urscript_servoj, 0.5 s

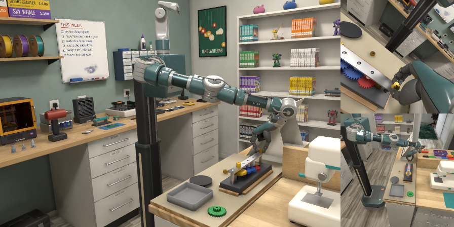R joints 73 -13 -71 8 81 -111 -154, 565 16 115, -1 0 -100, -100 5 1, 13, tips 16 33 124, 23 60 125, 6 62 125, -10 43 56, -22 42 50. Torso joints 840. Base. Camera 990 -1192 550, -60 78 -20, 80 60 -5
servoj([1.2748, -0.2283, -1.2383, 0.1451, 1.4082, -1.9407, -2.6932])
rq_move(221)
set_thumb([0.016, 0.033, 0.124])
set_index([0.023, 0.060, 0.125])
set_middle([0.006, 0.062, 0.125])
set_ring([-0.010, 0.043, 0.056])
set_little([-0.022, 0.042, 0.050])
set_torso([0.840])
set_base([0.000, 0.000, 0.0000])

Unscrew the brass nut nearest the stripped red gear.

servoj([1.2501, -0.2891, -0.5665, 0.1240, 0.6403, -2.0061, -2.8490])
rq_move(214)
set_thumb([0.016, 0.032, 0.124])
set_index([0.024, 0.061, 0.125])
set_middle([0.006, 0.063, 0.125])
set_little([-0.021, 0.041, 0.051])
set_torso([0.837])
set_base([0.000, 0.000, 0.0001])
